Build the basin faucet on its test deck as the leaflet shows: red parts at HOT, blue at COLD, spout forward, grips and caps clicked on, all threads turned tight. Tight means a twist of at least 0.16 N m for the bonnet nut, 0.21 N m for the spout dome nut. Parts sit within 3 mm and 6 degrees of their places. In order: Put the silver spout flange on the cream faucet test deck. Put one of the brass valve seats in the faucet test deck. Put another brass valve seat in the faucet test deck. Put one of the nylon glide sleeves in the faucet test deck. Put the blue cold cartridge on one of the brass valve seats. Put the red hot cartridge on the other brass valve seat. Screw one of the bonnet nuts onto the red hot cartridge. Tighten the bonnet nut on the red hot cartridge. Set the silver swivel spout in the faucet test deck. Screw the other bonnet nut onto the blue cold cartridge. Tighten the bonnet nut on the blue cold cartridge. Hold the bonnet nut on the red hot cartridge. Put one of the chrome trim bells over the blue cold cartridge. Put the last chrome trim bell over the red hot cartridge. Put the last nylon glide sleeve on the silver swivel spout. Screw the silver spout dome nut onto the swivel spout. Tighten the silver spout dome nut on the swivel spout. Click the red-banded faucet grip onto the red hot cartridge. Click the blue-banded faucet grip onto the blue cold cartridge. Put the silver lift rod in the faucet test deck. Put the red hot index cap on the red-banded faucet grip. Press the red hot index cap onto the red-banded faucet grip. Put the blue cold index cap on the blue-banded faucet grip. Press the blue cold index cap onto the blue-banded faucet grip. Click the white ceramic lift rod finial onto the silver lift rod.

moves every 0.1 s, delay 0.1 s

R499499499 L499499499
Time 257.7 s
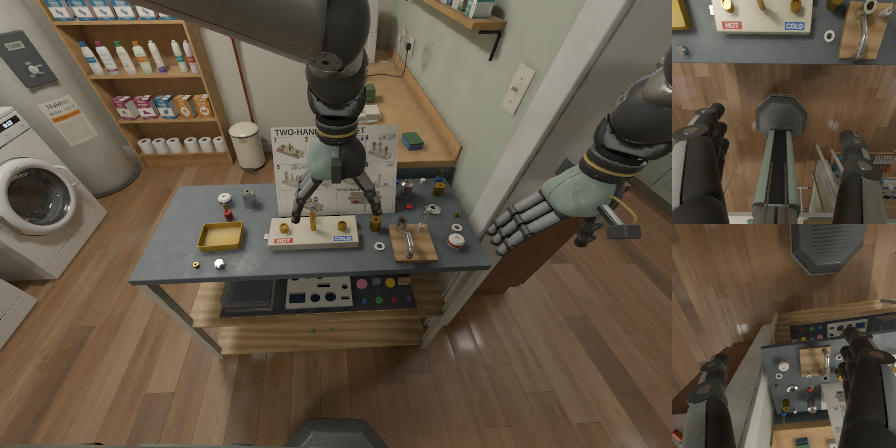C548 R593590322500600501400500502126t500425645i523574647m500574647r477574647e623497255 L502586335500600499600500499126t500576645i523426647m500426647r477426647e444486289 E501547

B503502501
B511506502
B523511504
B534517507
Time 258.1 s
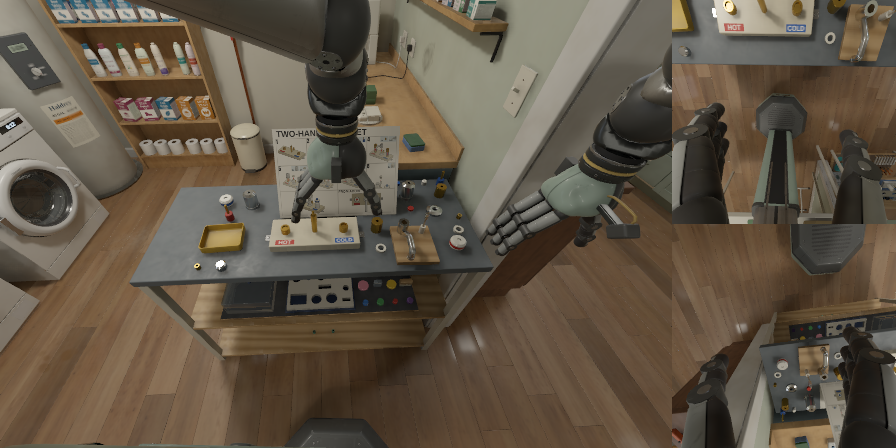C548 R593590322500600501400500502126t500425645i523574647m500574647r477574647e623497256 L502586336499600499600501498126t500576645i523426647m500426647r477426647e443486290 E501547

B542522509
B546524509
B549525510
B549525510
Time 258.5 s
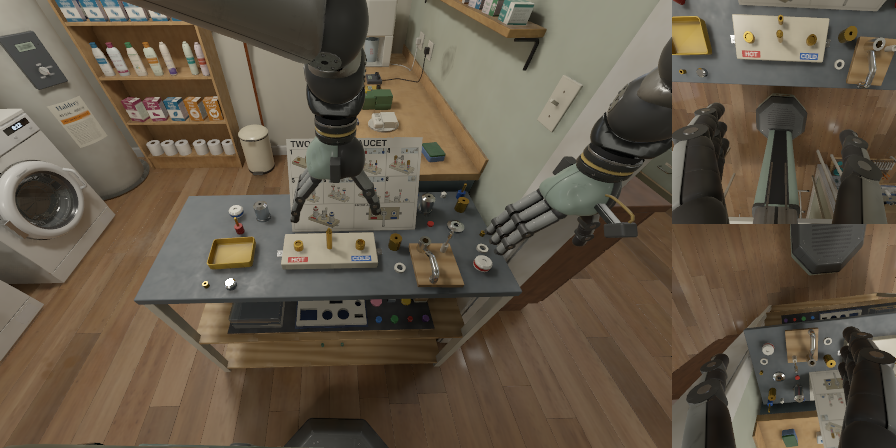C549 R593590322500600500400500502126t500425645i523574647m500574647r477574647e625497252 L502587336500600499600500499126t500576645i523426647m500426647r477426647e445486286 E501547

B546524509
B540521508
B532516507
B522511505
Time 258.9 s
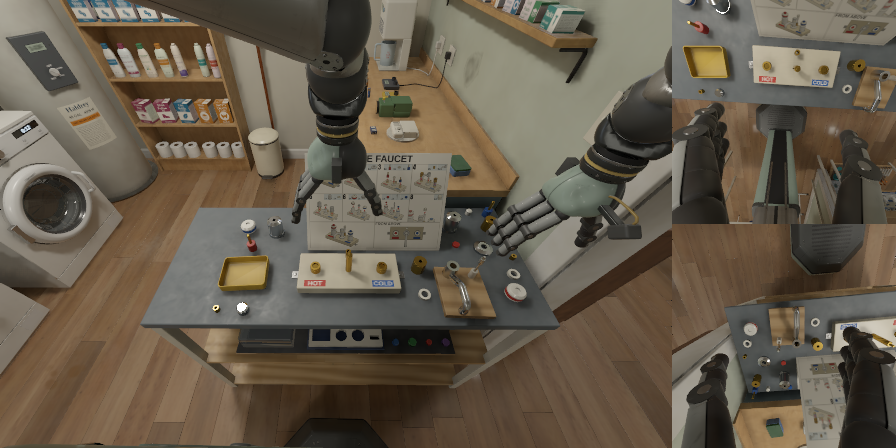C549 R593590321500600500400500502126t500425645i523574647m500574647r477574647e625497251 L502586335500600499600500498126t500576645i523426647m500426647r477426647e445486286 E501547

B511506502
L501498495
hold
hold
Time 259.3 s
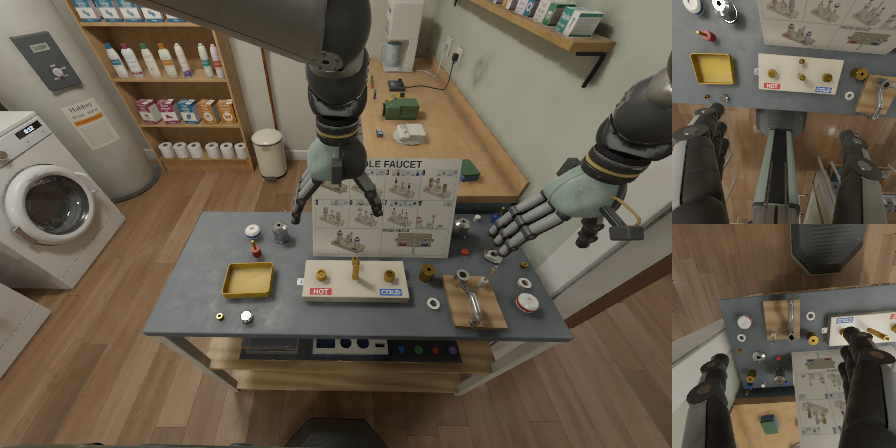C549 R593590321500600500400500502126t500425645i523574647m500574647r477574647e624497254 L502586334500600499600500498126t500576645i523426647m500426647r477426647e444486288 E501547

hold
hold
hold
hold
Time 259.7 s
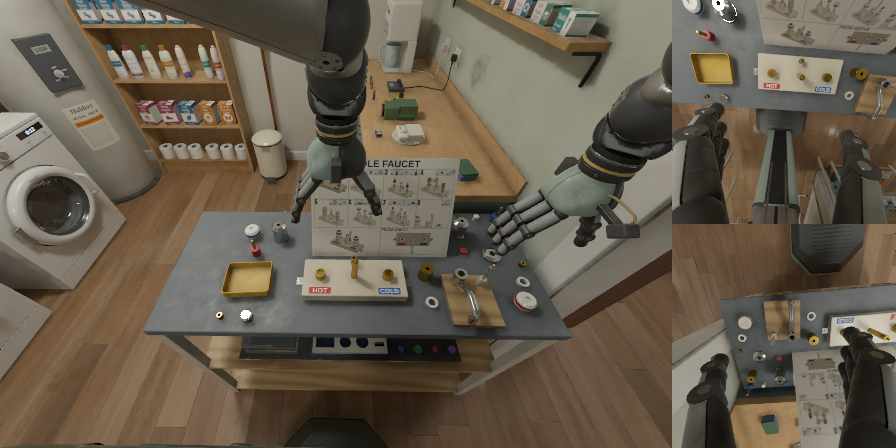C548 R593590322500600500400500502126t500425645i523574647m500574647r477574647e623497255 L502586336500600499600500499126t500576645i523426647m500426647r477426647e444486289 E501547

hold
hold
hold
hold
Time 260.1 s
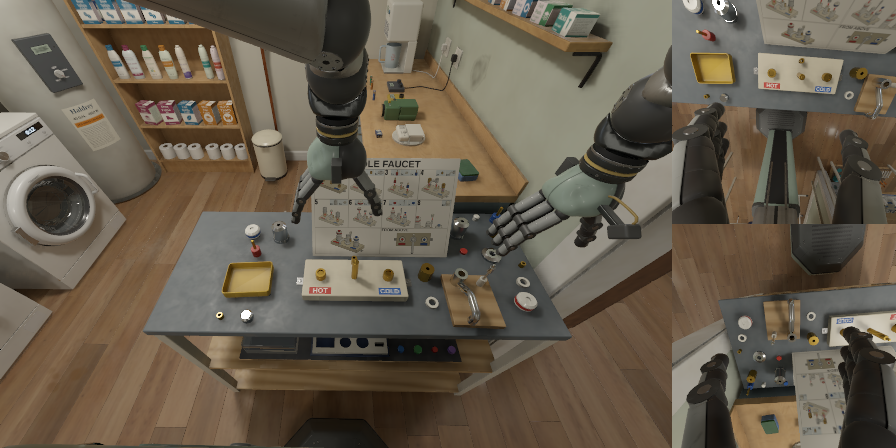C548 R593590322500600501400500502126t500425645i523574647m500574647r477574647e623497255 L502586335500600499600500498126t500576645i523426647m500426647r477426647e443486289 E501547

R500499499500501500500
R503498498501502500500
R506498497501504500500
R508498496501505500500e503501494
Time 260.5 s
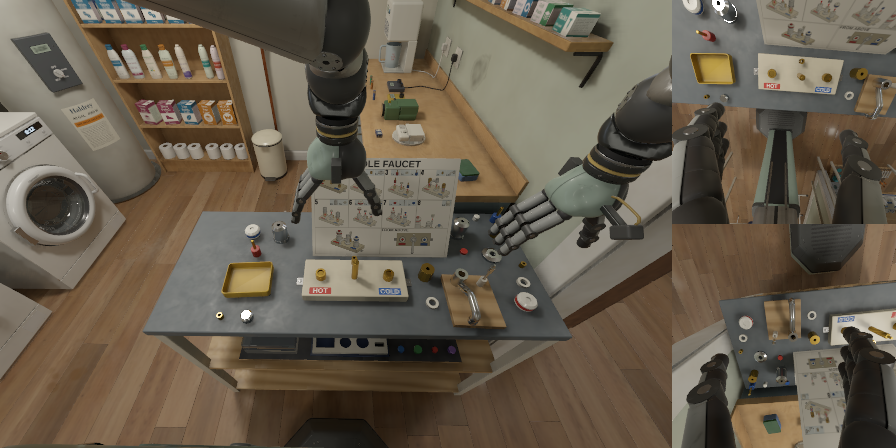C548 R594590321500600501400500504126t500425645i523574647m500574647r477574647e624497254 L502586335500600499600500499126t500576645i523426647m500426647r477426647e444486289 E501547

R510498495501506501500e504501491
R512498494502507501500e506502489
R514499494502509501500e507504487
R516500492502510502500e507505486
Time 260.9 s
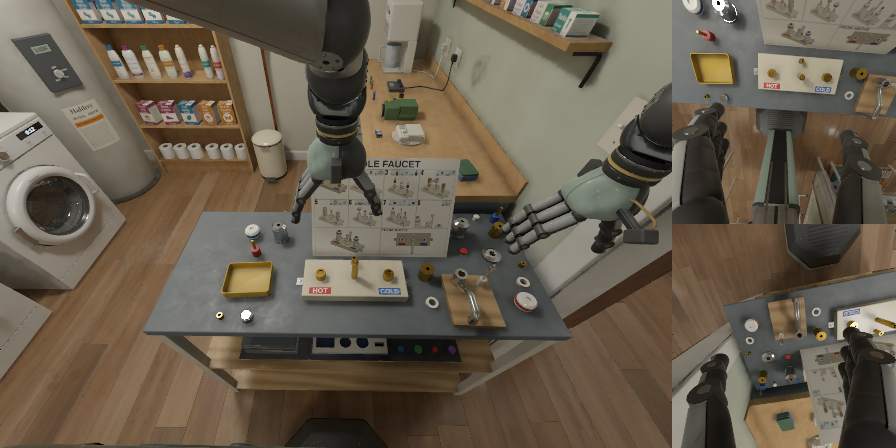C548 R600590320498600503401498514126t500425645i523574647m500574647r477574647e626498250 L502586335500600499600500499126t500576645i523426647m500426647r477426647e444486289 E501547

R516500491502511502500e509507484
R516501490502512502500e510508484
R516503489502513503500e510511483
R516504489502513504500e510512482
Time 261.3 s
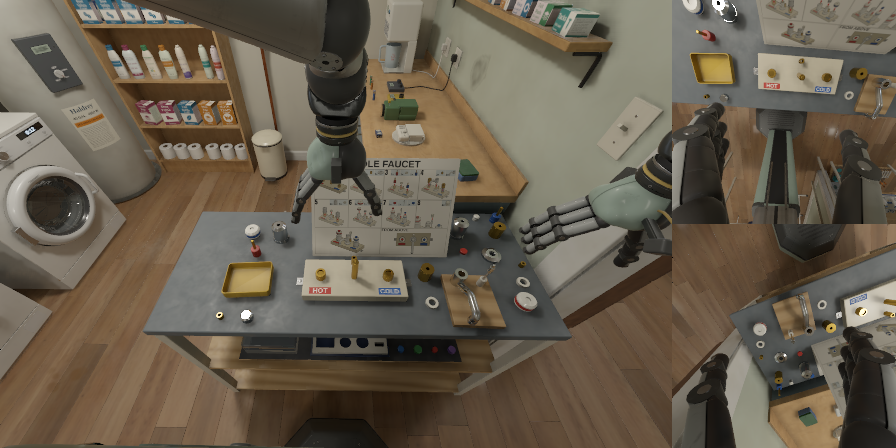C548 R607591316495600507405493531126t500425645i523574647m500574647r477574647e631502242 L502586335500600499600500499126t500576645i523426647m500426647r477426647e443486289 E501547

R514507488501513505500e511514482
R512509488501513505500e512517483
R510511488501514506500e512520483
R507513488501514506500
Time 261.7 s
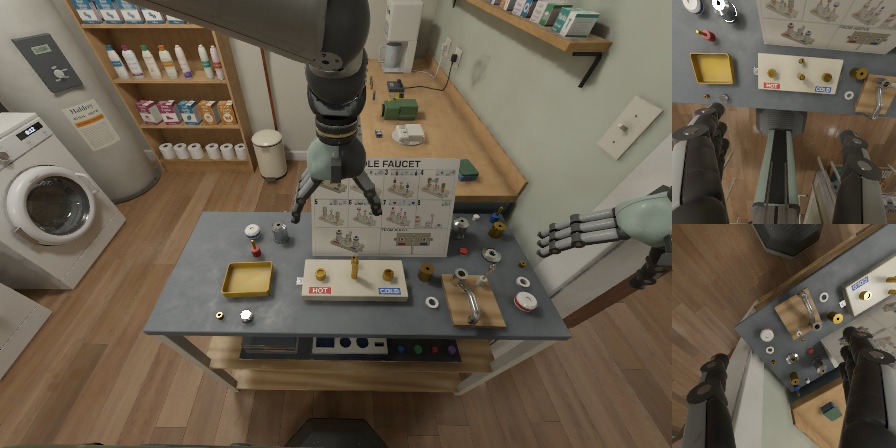C548 R613594312489599510414485549126t500425645i523574647m500574647r477574647e636508233 L502586335500600499600500499126t500576645i523426647m500426647r477426647e443486289 E501547

R503515489500513507500
R499517490499513508500e513528488
R495519492499512508500e512529491
R491520494499511508500e511530493
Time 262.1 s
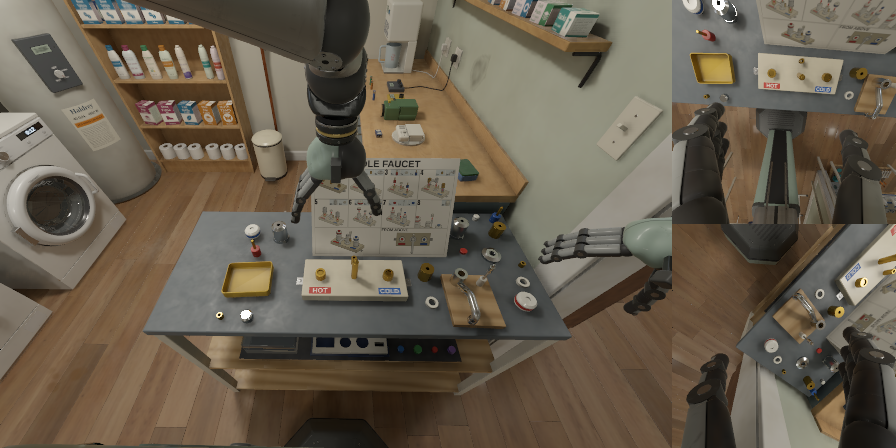C548 R614602308479597513428476565126t500425645i523574647m500574647r477574647e641519226 L502586336500600499600500499126t500576645i523426647m500426647r477426647e443486289 E501547

R486521495499510509500e510532495
R482520497498509509500e509533501
R479520499497507509500e508532506
R475519501497506508500e507532509
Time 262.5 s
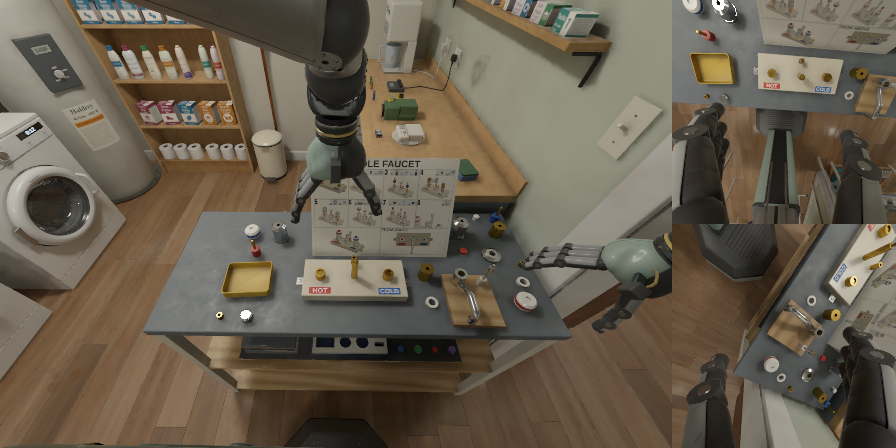C548 R608611307468594515442469575126t500425645i523574647m500574647r477574647e645532224 L502586336500600499600500499126t500576645i523426647m500426647r477426647e443486290 E501547

R472518502497505508500e505531512
R469516503496504507500e505528516
R468514504496503506500e503525520
R467512504496502505500e501523523
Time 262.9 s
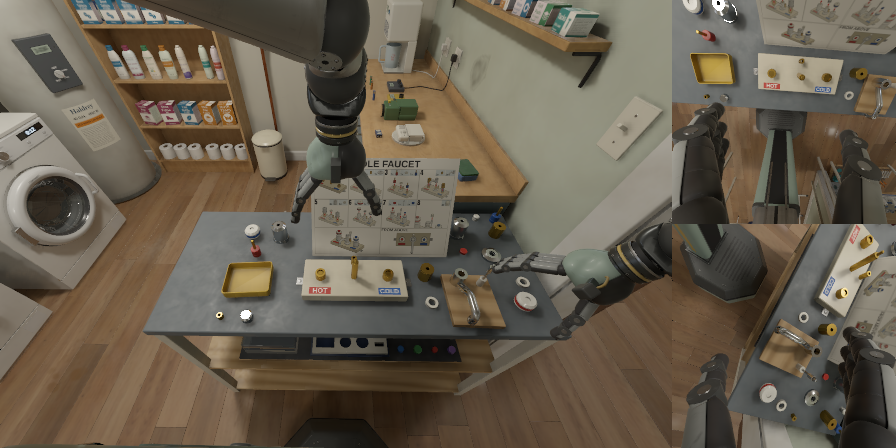C548 R595619308459590512451467581126t500425645i523574647m500574647r477574647e647545228 L502586336500600499600500499126t500576645i523426647m500426647r477426647e443486289 E501547

R467510504496501504500
R467509503496500503500
R468508502496499501500e497512528 Le502501502
R470506502496499500500e497507529
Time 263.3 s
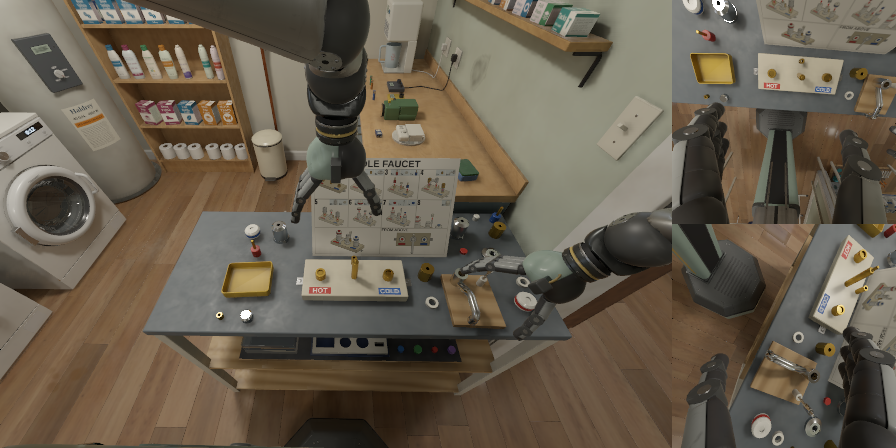C548 R582624310454589507454470583126t500425645i523574647m500574647r477574647e648553238 L502586335500600499600500499126t500576645i523426647m500426647r477426647e443486289 E501547

R471504503496498498500e495503533
R475504502496498497500e494500531
R480503501497499496500e493496528 Le502502501
R484502500497499494500e492492527
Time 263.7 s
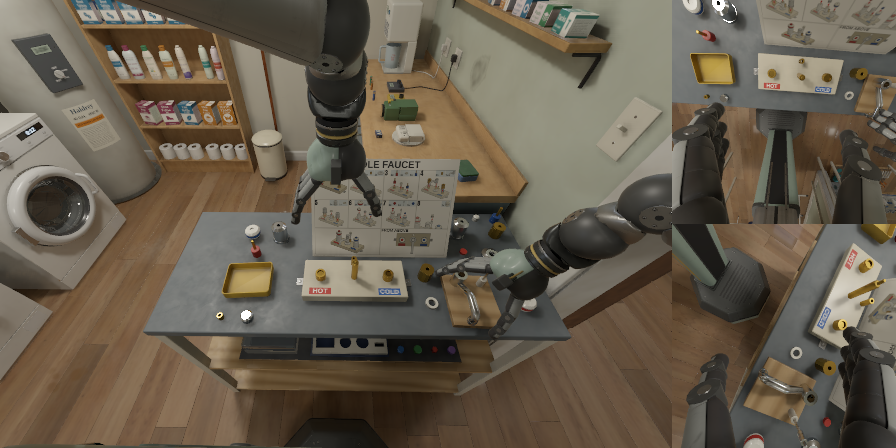C548 R571626311457590500451476584126t500425645i523574647m500574647r477574647e646555250 L502587335500600499600500499126t500576645i523426647m500426647r477426647e443486289 E501547

R487502500498499493500e493489527
R491501500499499493500e493487522
R494500500499499493500e491485521
R498499500499500492500e490484520
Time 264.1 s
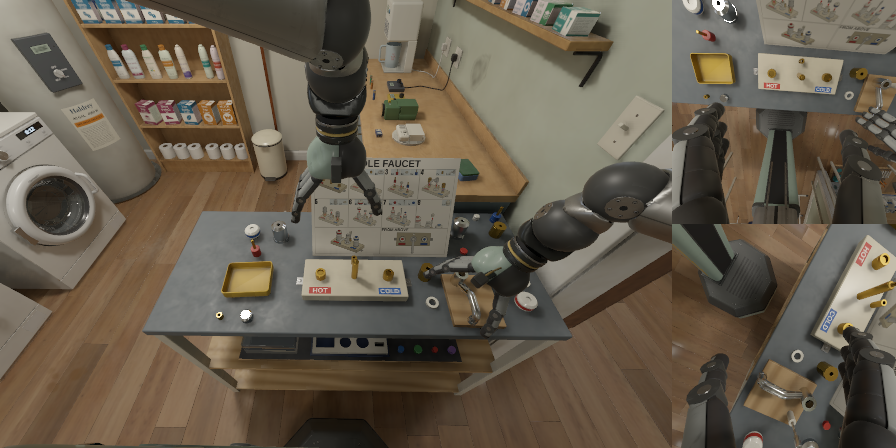C548 R567627312466594497448484584126t500425645i523574647m500574647r477574647e643550261 L502586335500600499600500499126t500576645i523426647m500426647r477426647e443486289 E501547

R501499500499501491500e490481519
R503499501500501491500e491482516
R505498501500501491500e491481514
R507497501500501492500e492482511
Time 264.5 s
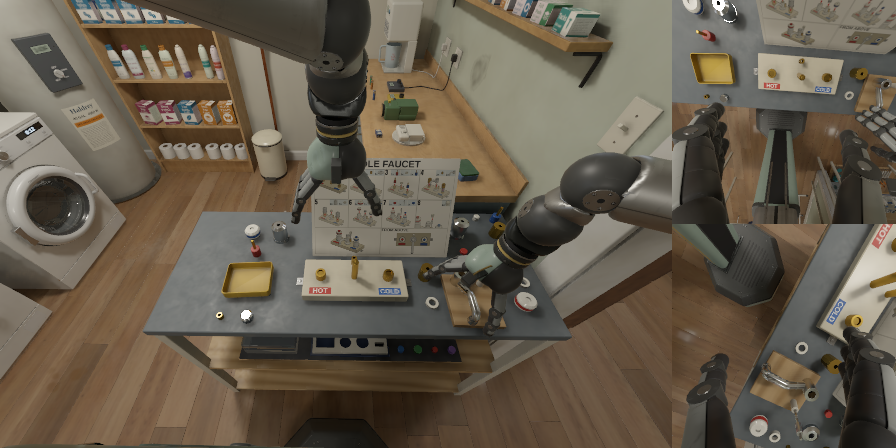C548 R568627312478598496447491584126t500425645i523574647m500574647r477574647e639543268 L502586335500600499600500498126t500576645i523426647m500426647r477426647e443486289 E501547

R508496501501501492500e492483509
R509496501501502492500e493485508
R509497501501502493500e492484507
R508496501501502494500e492485506
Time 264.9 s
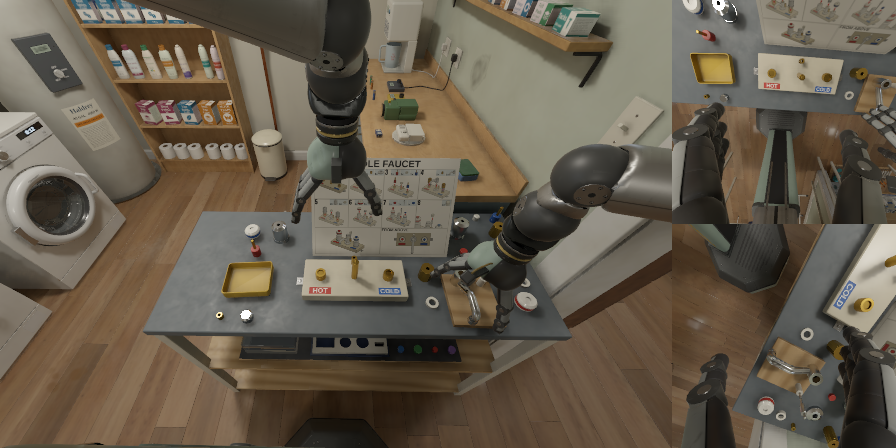C548 R572626313489599498449497586126t500425645i523574647m500574647r477574647e636536272 L502586335500600499600500498126t500576645i523426647m500426647r477426647e443486289 E501547

R508496501501502494500e494488505
R507496501501501495500e495490504
R506497500501501496500e495491503
R504497500501501497500e496493502
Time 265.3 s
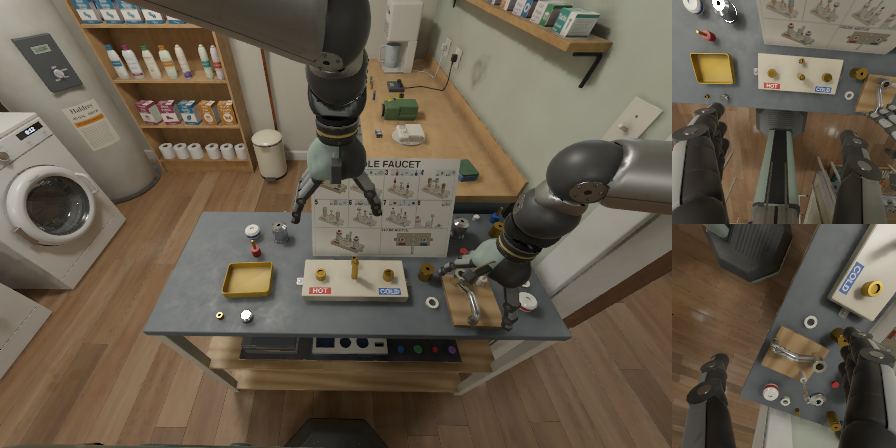C548 R576625314497600499450499587126t500425645i523574647m500574647r477574647e634530273 L502586335500600499600500499126t500576645i523426647m500426647r477426647e443486289 E501547

R502497500501501498500e497495502
R501498499
R500499499500500499500
hold
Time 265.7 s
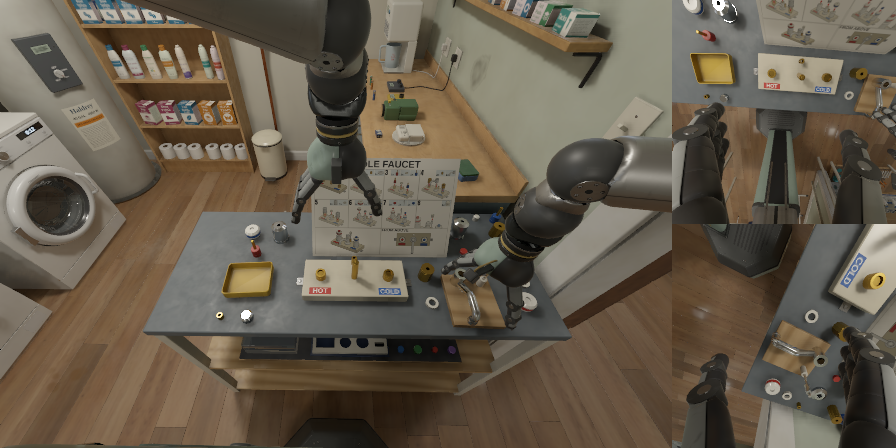C548 R578625315499600500451500587126t500425645i523574647m500574647r477574647e633528273 L502586335500600499600500498126t500576645i523426647m500426647r477426647e443486289 E501547

hold
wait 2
R498498498
hold
R498498498
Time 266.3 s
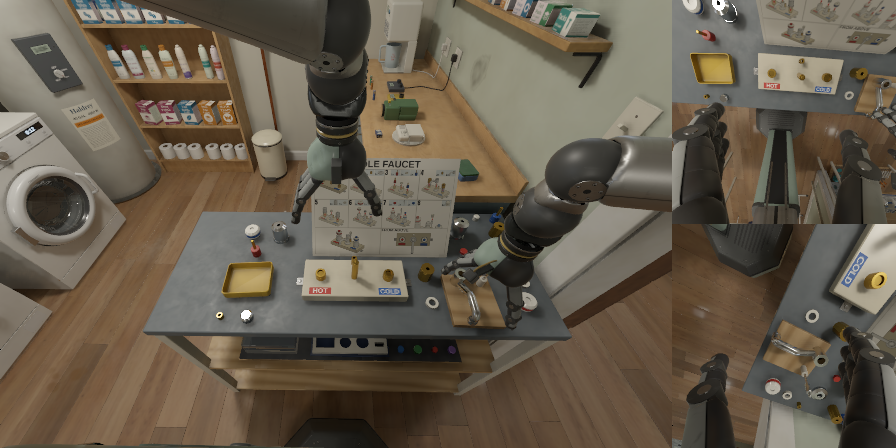C548 R578625315500600500451500587126t500425645i523574647m500574647r477574647e633528274 L502586335500600499600500498126t500576645i523426647m500426647r477426647e443486289 E501547

hold
R499499499
hold
R502501502t500503500i500496500m500496500r500496500 L495502498500498500500
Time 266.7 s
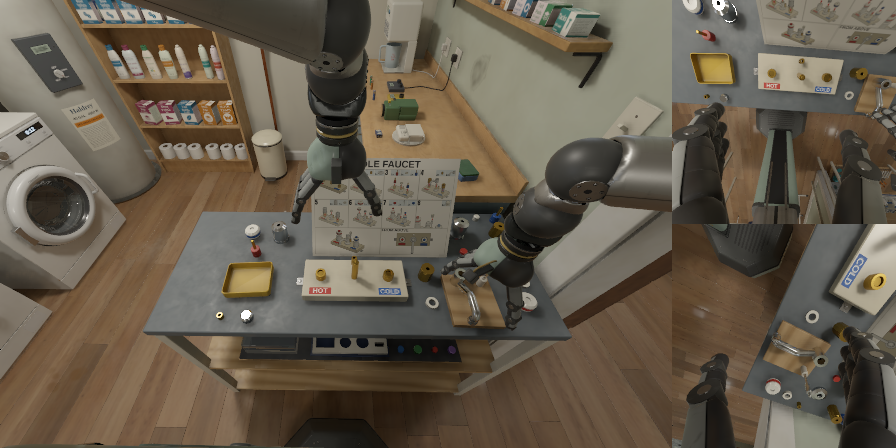C548 R577624314500600500451500587126t500425645i523574647m500574647r477574647e633528274 L502586335500600499600500499126t500576645i523426647m500426647r477426647e443486289 E501547

R506504507t500507500i500493500m500493500r500493500 L489506497500495500500
R512509515t500510500i500490500m500490500r500490500 L480512496500492500500
R518513522t500511500i500490500m500490500r500490500 L472517494500492500500
R522516527501500500500t500509500i500490500m500490500r500490500 L465522493501492500500
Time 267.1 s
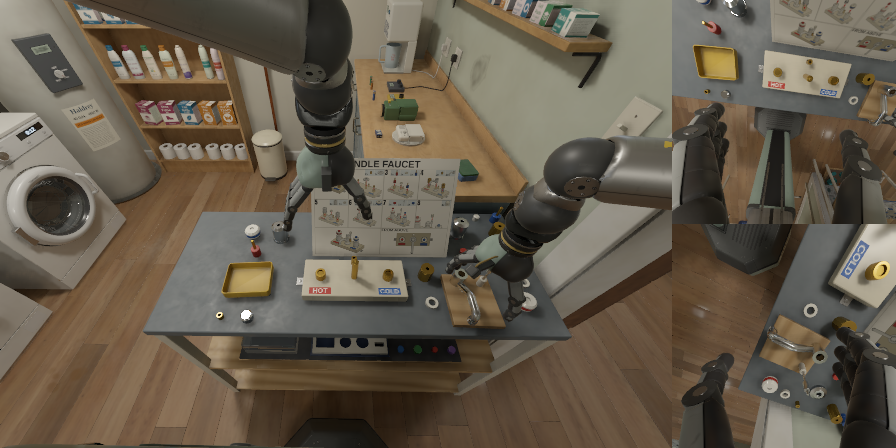C548 R582627319500600500451500587115t500433645i523565647m500565647r477565647e633529274 L496590334499600499600501507126t500576645i523426647m500426647r477426647e439487291 E501547

R526518531t500507500i500489500m500489500r500489500 L460526492501491499500e464513507
R528519532501500500500t500506499i500489499m500489499r500489499e498515509 L457527491500490499500e459521510
R527519533t500506499i500489499m500489499r500489499 L456527491500490500500e456527512
R527519533t500507500i500489500m500489500r500489500e495517513 L457527491500491500500e456531511
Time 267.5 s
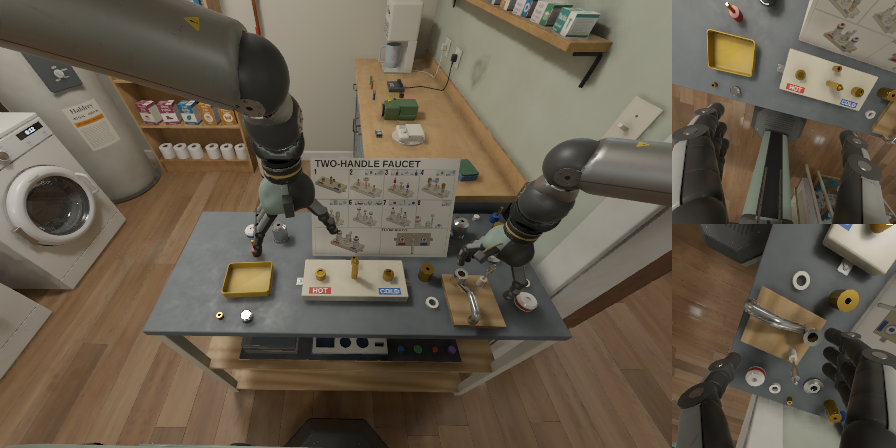C548 R593635333499600500451500587093t500441645i523552647m500552647r477552647e633534277 L479602331501600499598500520126t500576645i523426647m500426647r477426647e424493293 E501547

R528519534502500500500t500508499i500495500m500495500r500495500e494518514 L457528491500490500500e457533507
R528519532t500509499i500494500m500494500r500494500 L457528491500490501500e459534503
R527518533t500510500e488516519 L458527491501491501500e461532499
R528519533t500499500i500499500m500499500r500499500e486519521 L459527491501491500500e462533496
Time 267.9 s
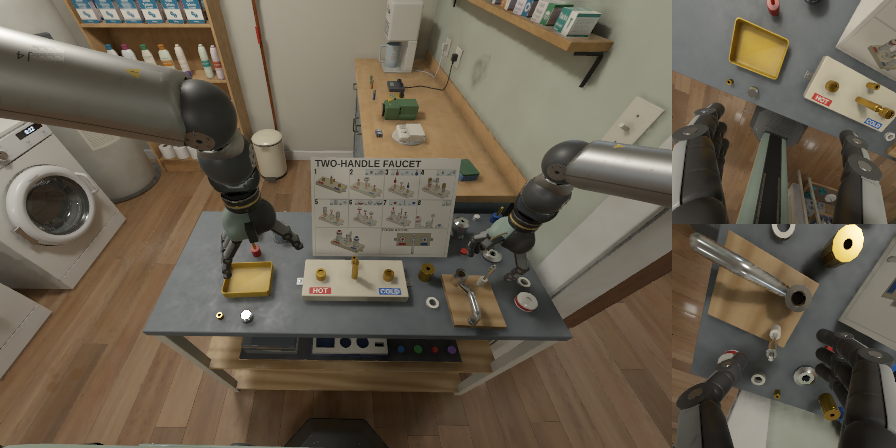C548 R606644348499600501451499587077t500449645i523544646m500544646r477544646e630540282 L461614327500600499594500534126t500576645i523426647m500426647r477426647e404506295 E501547

R528520532t500508500i500494500m500494500r500494500 L462526492500491500500e468529494
R526519531t500499500i500499500m500499500r500499500 L469523493500492501500e475525494
R523518528t500504500e478521523 L476521494500492501500e480524496
R520516522502500500500t500504500i500499500m500499500r500499500e480523519 L483518496500493500500e485522497
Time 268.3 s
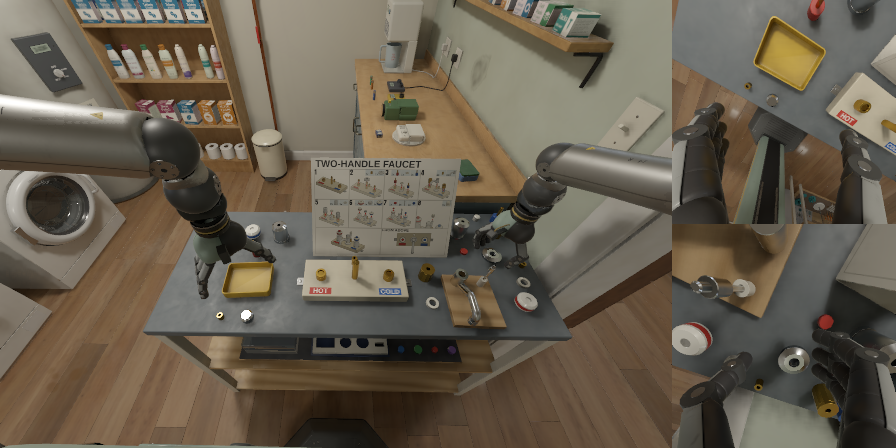C548 R618653362499600501451499587069t500453645i523540646m500540646r477540646e623548292 L447625324500600500589500546126t500576645i523426647m500426647r477426647e390519292 E501547

R515515517t500514499i500494500m500494500r500494500 L489514498501495500500
R510513511t500501500i500501500m500501500r500501500 L494508497
R505510506t500502500i500501500m500501500r500501500 L498503498500499500500
R503506502t500496500i500504500m500504500r500504500
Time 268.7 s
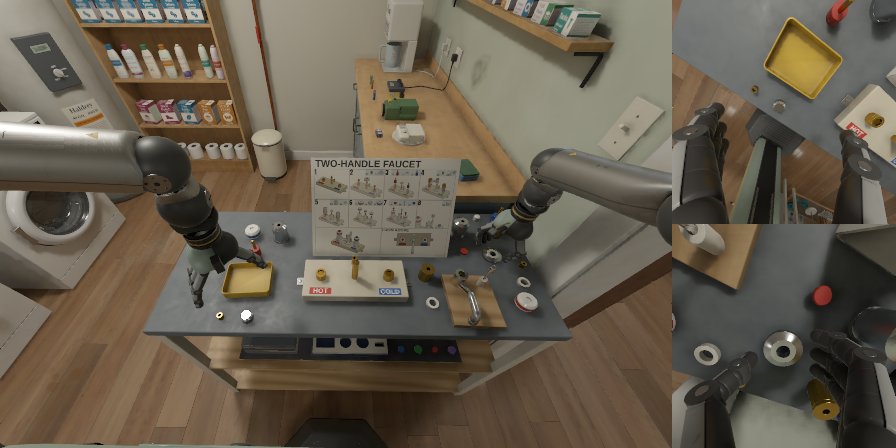C548 R624660369498600502451497587061t500460645i523538646m500538646r477538646e615556299 L443630323500600500586500551126t500576645i523426647m500426647r477426647e385526291 E501547

L500499499
hold
hold
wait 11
R500501498
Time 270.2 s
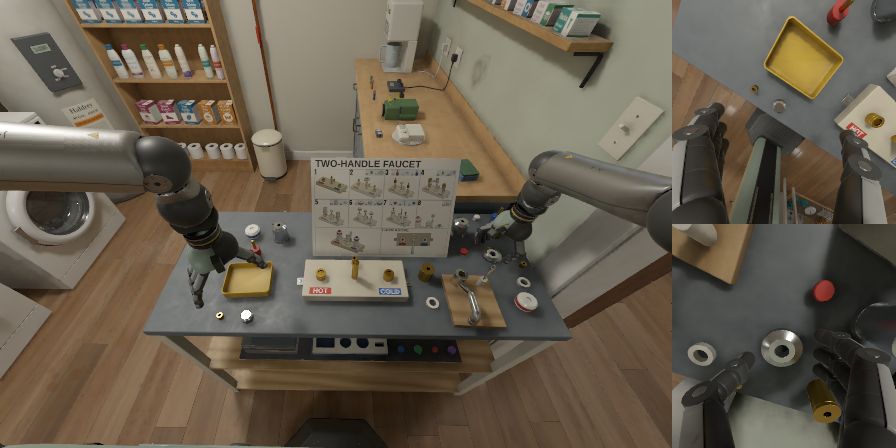C548 R624661370499600502451497587067t500457645i523541646m500541646r477541646e614557300 L443630323500600500586500552126t500576645i523426647m500426647r477426647e385526291 E501547

R500503498
R500504499
R501504499
R501504498 L499499499
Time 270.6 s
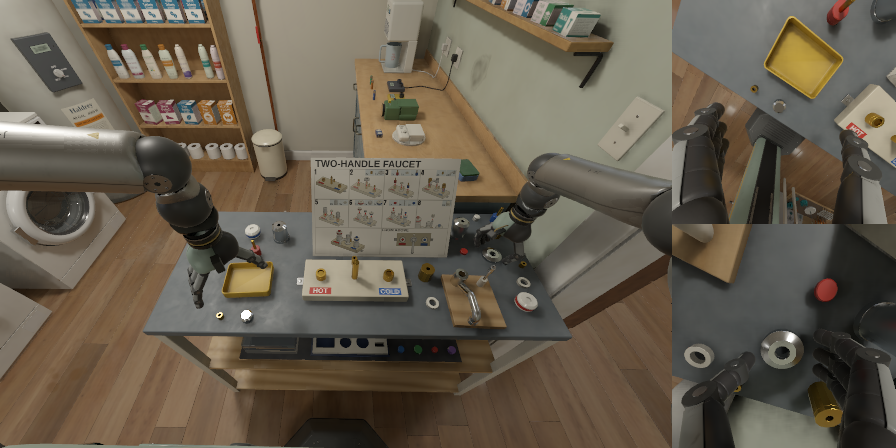C548 R625663370498600502451497587067t500457645i523541646m500541646r477541646e614558300 L443630323500600500586500552126t500576645i523426647m500426647r477426647e385526291 E501547

R500504498
R500504498
R500504499
R499504499
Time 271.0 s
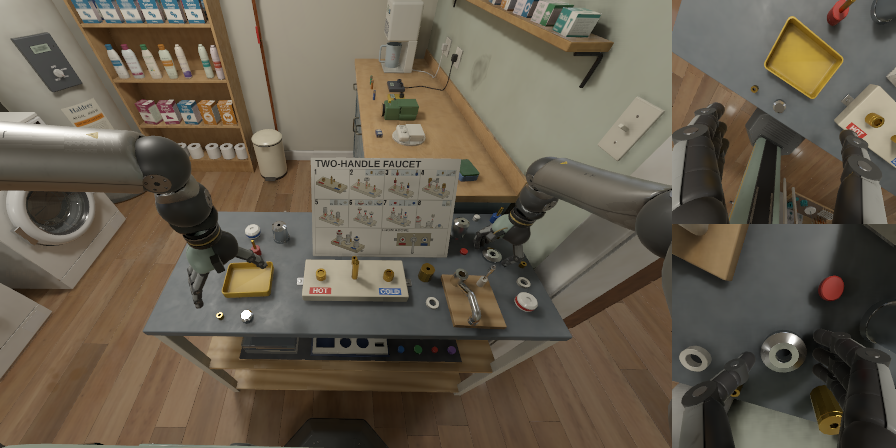C548 R625665369499600502451497587067t500457645i523541646m500541646r477541646e613560300 L443630323500600500586500552126t500576645i523426647m500426647r477426647e385526291 E501547

R499503499
R499503499
R499499498
hold
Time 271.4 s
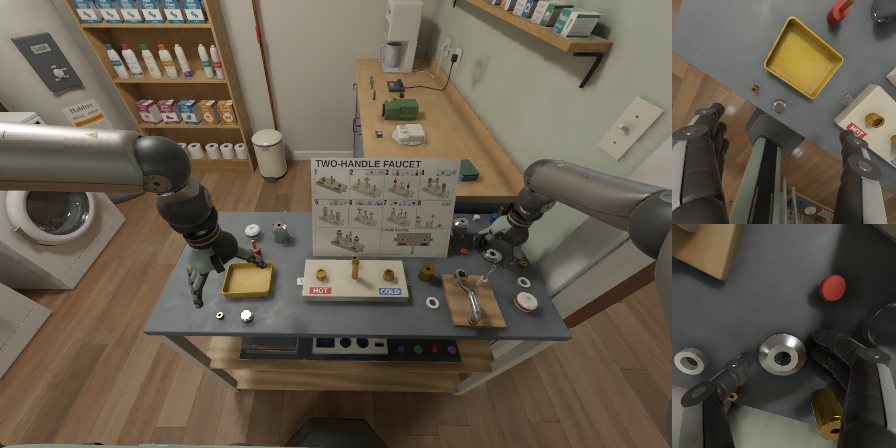C548 R625666370499600502451497587067t500456645i523541646m500541646r477541646e612561301 L443630323500600500586500552126t500576645i523426647m500426647r477426647e385526291 E501547

hold
hold
hold
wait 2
R500502499
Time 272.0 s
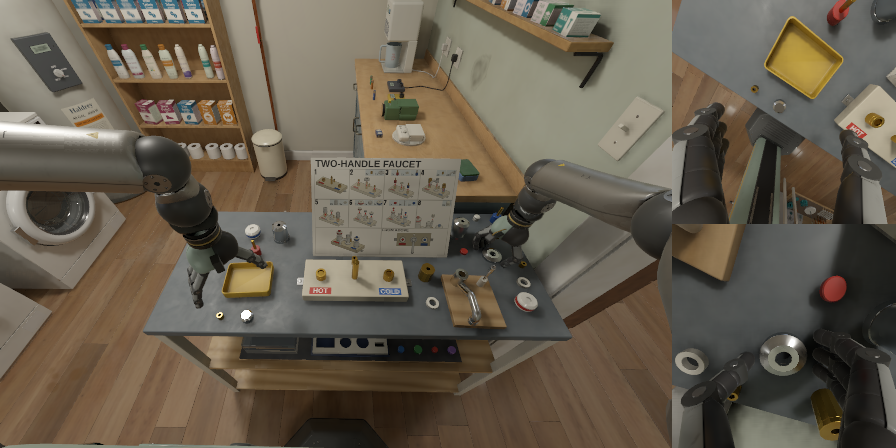C548 R625666369499600502451497587067t500456645i523541646m500541646r477541646e613561301 L443630323500600500586500552126t500576645i523426647m500426647r477426647e385526291 E501547

R500505499
R499507499t500501501
R500508499500500500500t500503500i500497500m500497500r500497500
Rt500507500i500494500m500494500r500494500
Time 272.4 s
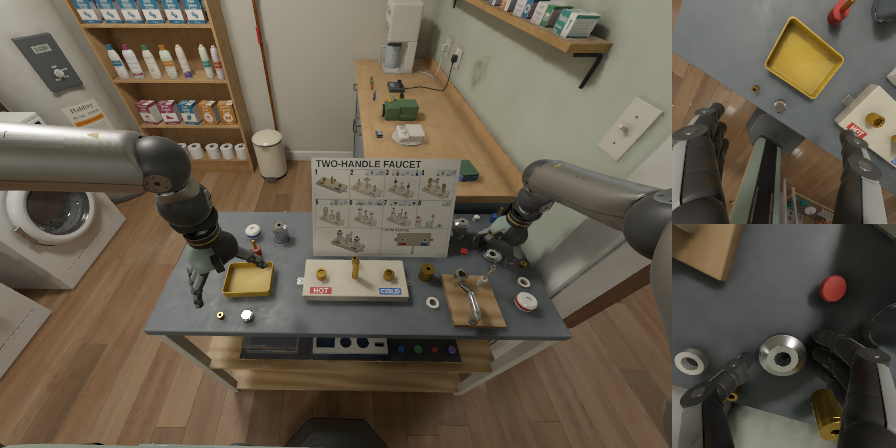C548 R625666370499600502452498588068t500456644i523541646m500541646r477541646e612562302 L443630324500600500586500552126t500576645i523426647m500426647r477426647e385526291 E501547

R500508498500500500500t500510500i500491500m500491500r500491500
R500509498499500500500t500513500i500488500m500488500r500488500
R500510497i500488500m500489500r500489500
Rt500512500i500495500m500495500r500495500
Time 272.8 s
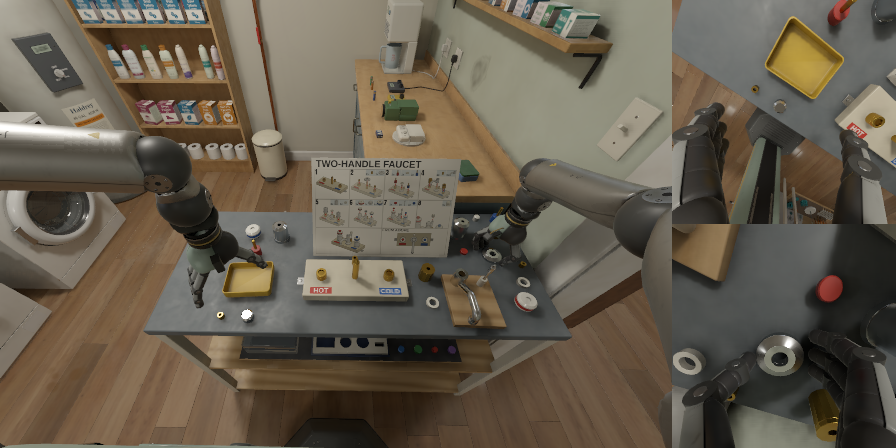C548 R625666371500600501452499588058t500459645i523535646m500535646r477535646e610562303 L443631324500600500586500552126t500576645i523426647m500426647r477426647e385526292 E501547

R501511495t500499500i500495500m500495500r500495500
R501511496t500501500i500500501m500499500r500500501
Rt500505500i500498500m500497500r500498500
R501511496499500500500t500509500i500497500m500496500r500497500
Rt500510499i500496500
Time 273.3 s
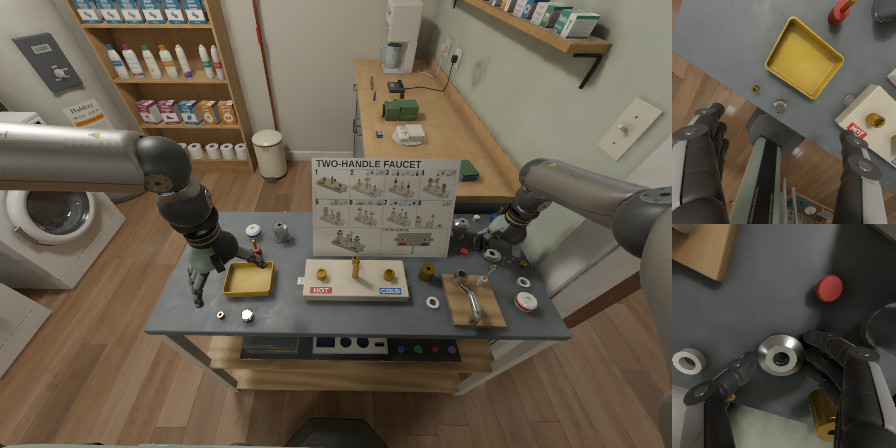C548 R625666371500600501452499588054t500460645i523531646m500532646r477531646e610563304 L443631324500600500586500552126t500576645i523426647m500426647r477426647e386526292 E501547

hold
Rt500510499m500495500r500496500
Ri500496500
hold
R501502499500500500500
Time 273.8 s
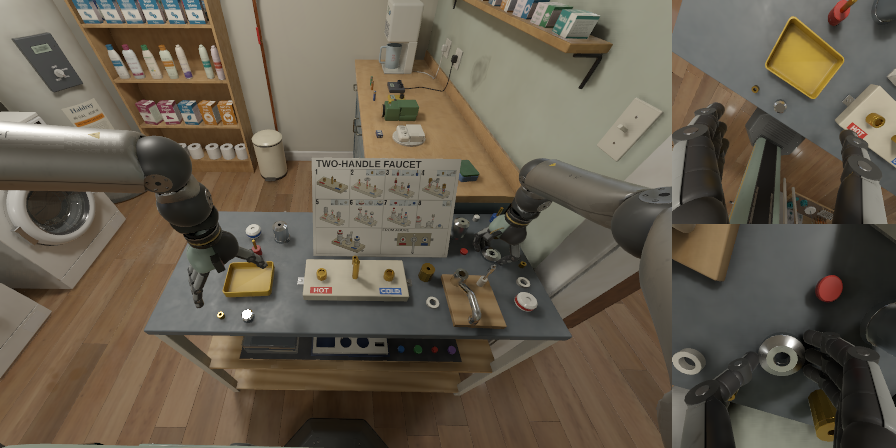C548 R625666371499600501452499588052t500462644i523530646m500532646r477529646e610563304 L443631324500600500586500552126t500576645i523426647m500426647r477426647e386526292 E501547

R501505497
R501507496t500509499i500497499m500493499r500497499
hold
R500505496
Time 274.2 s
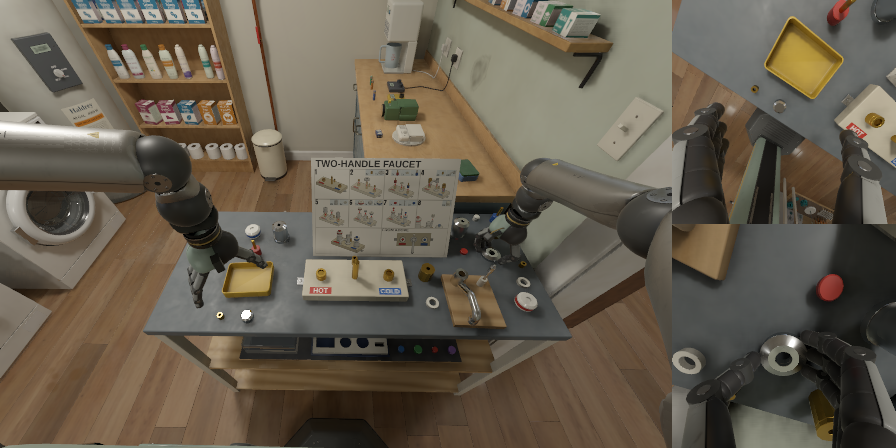C548 R625666371500600502452498587051t500464644i523527646m500534646r477526646e610562303 L443630324500600500586500552126t500576645i523426647m500426647r477426647e385526291 E501547

R500503496t500508499i500498500r500498500
R500502496500500501500
R500500496
R499499497m500489499
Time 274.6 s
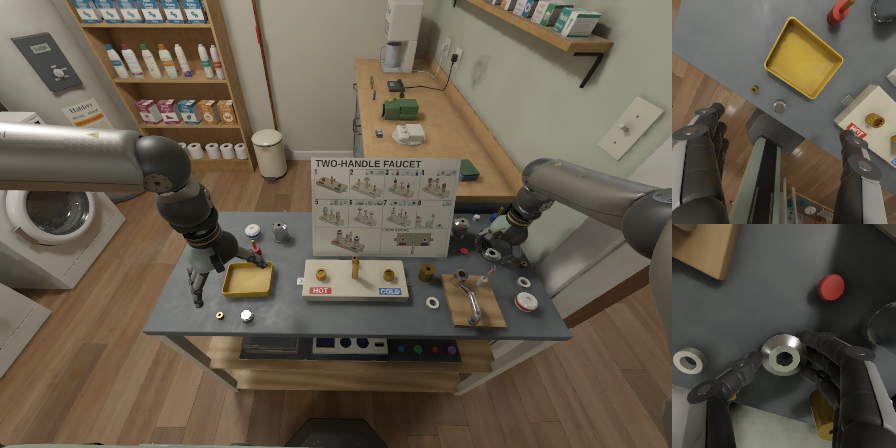C548 R625666370499600502452498587051t500465644i523526646m500534647r477526646e611562302 L443630323500600500586500552126t500576645i523426647m500426647r477426647e385526291 E501547

R499497497
R499495498
R500494499
R499494498
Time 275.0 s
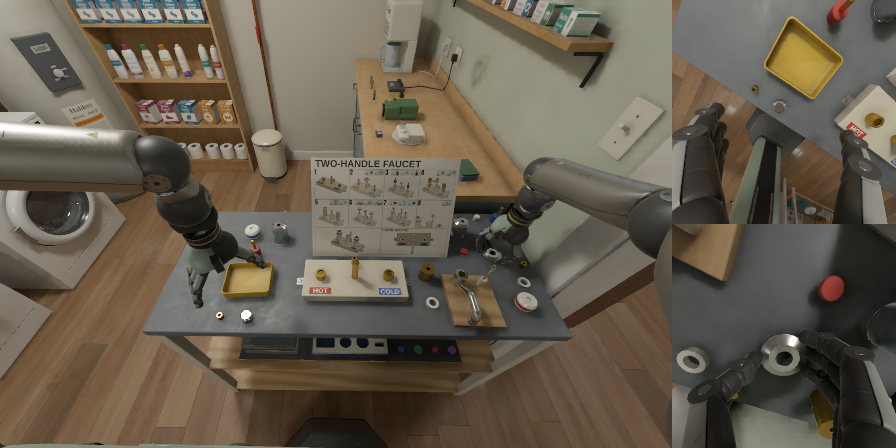C548 R625665370499600502452498587051t500465644i523525646m500534647r477526646e612561301 L443630323500600500586500552126t500576645i523426647m500426647r477426647e385526291 E501547

R499496498
hold
hold
R495493497500497500500
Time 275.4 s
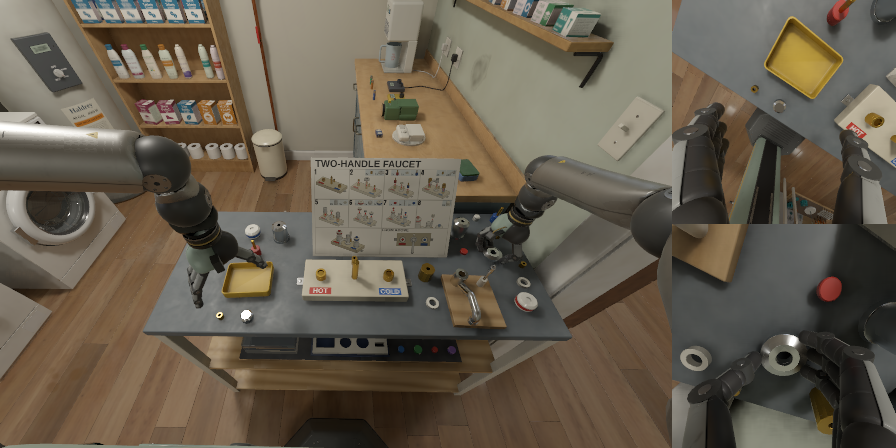C548 R625664370499600502452498587051t500465644i523525646m500534647r477525646e612560301 L443630323500600500586500552126t500576645i523426647m500426647r477426647e385526291 E501547

R489487494500494500500
R479483491500492500500
R470481487500491500500
R461479484500491500500
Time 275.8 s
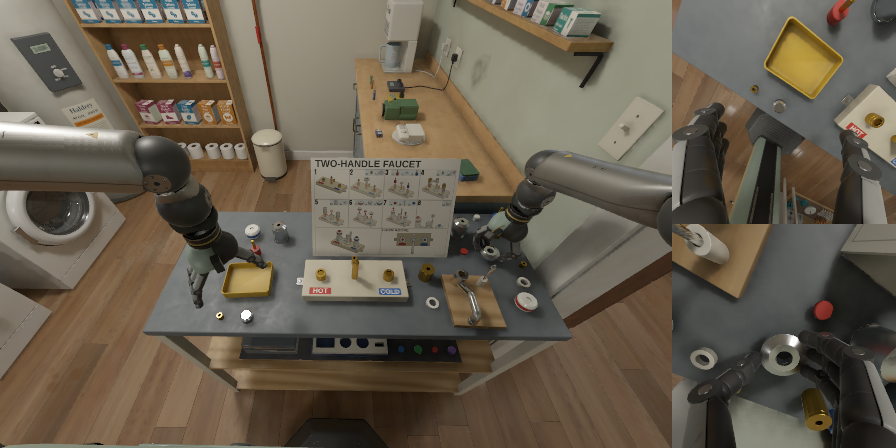C548 R618659367499600501444498583051t500465644i523525646m500534647r477525646e615556299 L443630323500600500586500552126t500576645i523426647m500426647r477426647e384526291 E501547

R457478483500490500500e507481494
R455478483499489500500
R454477483499489500500
R454479484500489501500
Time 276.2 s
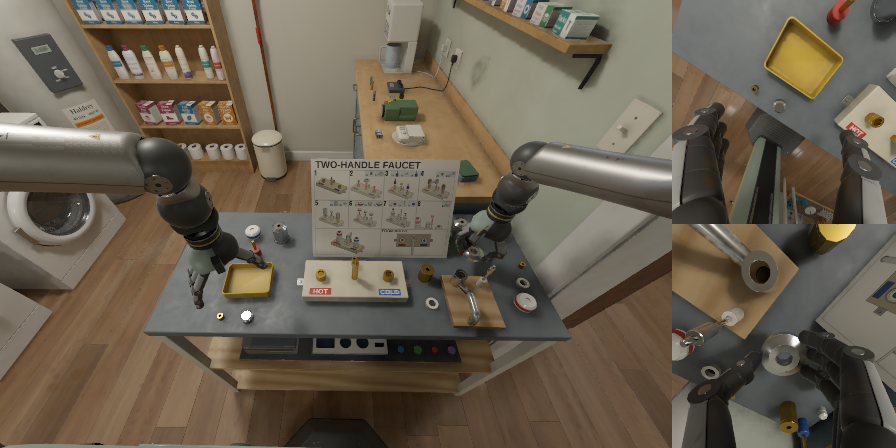C548 R600651361499600501431499573051t500465644i523525646m500533647r477525646e620549295 L443631323500600500586500552126t500576645i523426647m500426647r477426647e385526291 E501547

R453480486500488501500
R452481487499487500500
R451482488499488500500e484489512
R449483491500488501500e480488514
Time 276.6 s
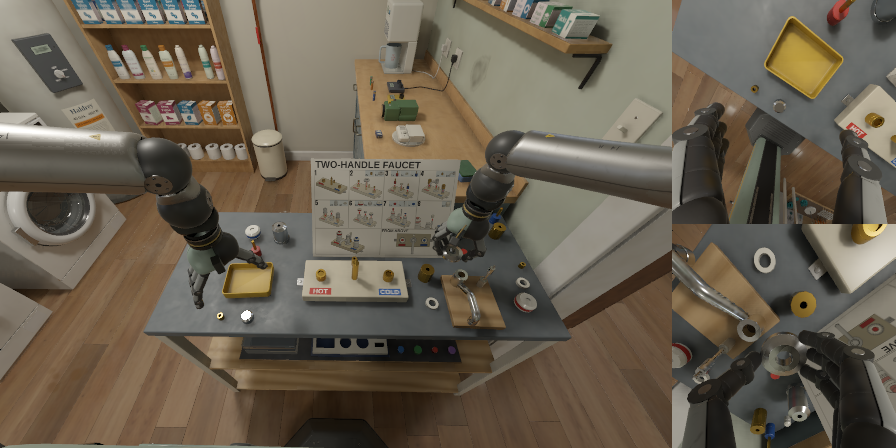C548 R579643355499600501419499559051t500465644i523525646m500533647r477525646e618544296 L443631323500600500586500552126t500576645i523426647m500426647r477426647e385526291 E501547

R450484492500487500500
R449485494500487500500
R449487495499488500500
R449489497499488501500
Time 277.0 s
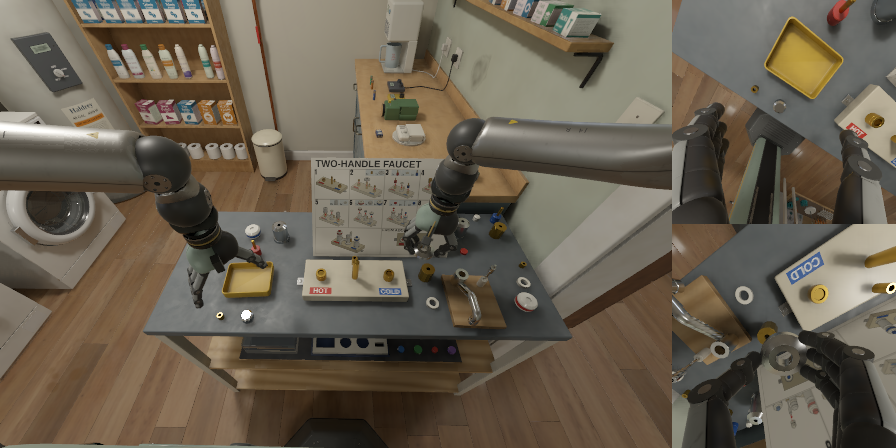C548 R558636352499600501410499543051t500465644i523525646m500533647r477525646e610539302 L443630323500600500586500552126t500576645i523426647m500426647r477426647e385526291 E501547

R449490499500488501500e464494518
R448491500500489500500e460492517
R449492501500490500500e455486515
R454494502500490501500e457488512
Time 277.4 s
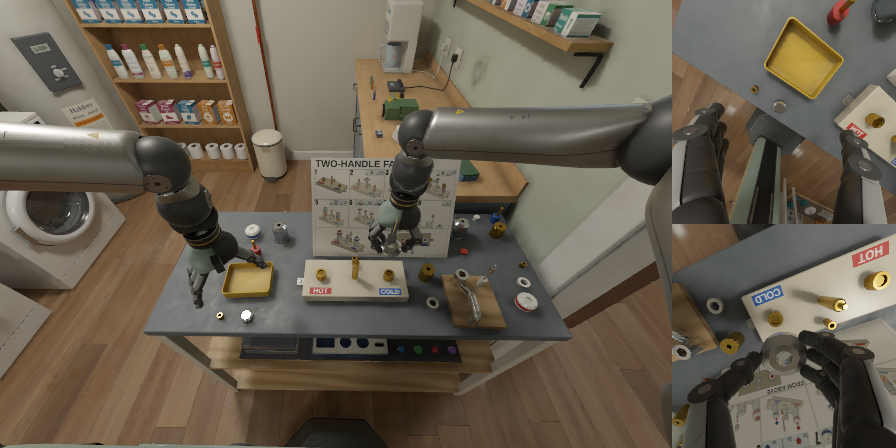C548 R535632352499600500404499527051t500465644i523525646m500533647r477525646e594536309 L443630323500600500586500552126t500576645i523426647m500426647r477426647e385526291 E501547

R461496502501490501500
R470500502501491500500
R476502501500492500500
R485505500500494501500
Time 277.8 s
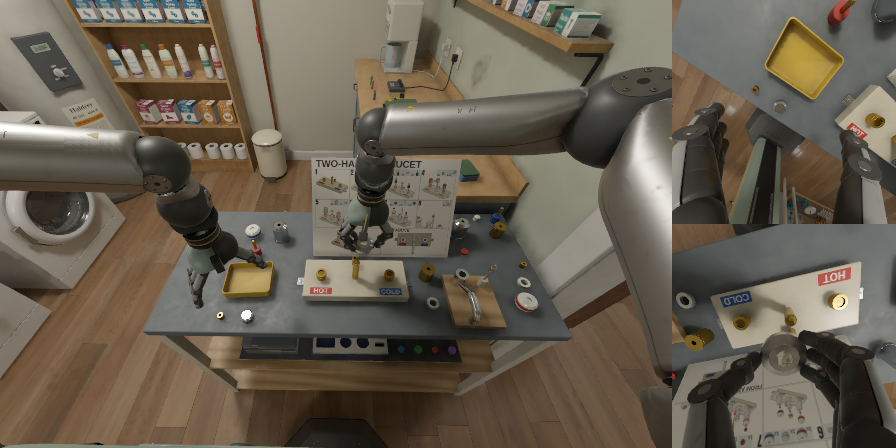C548 R519631353499600500401499513051t500465644i523525646m500533647r477525646e579533314 L443631323500600500586500552126t500576645i523426647m500426647r477426647e385526291 E501547

R493505499
R499503499500499500500
hold
hold
